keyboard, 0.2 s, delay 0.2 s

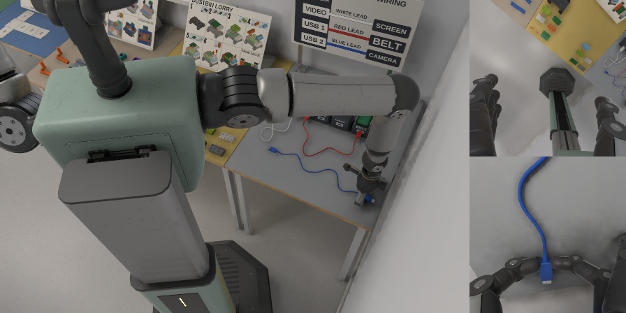R 345 1229 667, 4 100 0, 60 -3 80, 11, tips 0 -18 128, 23 95 135, 0 11 130, -23 95 136. L -491 551 994, 0 100 0, 100 0 6, 126, tips 0 76 145, 23 -74 147, 0 -74 147, -23 -74 147. Base. Camera 1938, -8 81 58, 100 10 0

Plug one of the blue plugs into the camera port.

R> a8 r25 w19 q8 x11 index 0 -1 0 ring 0 -3 1
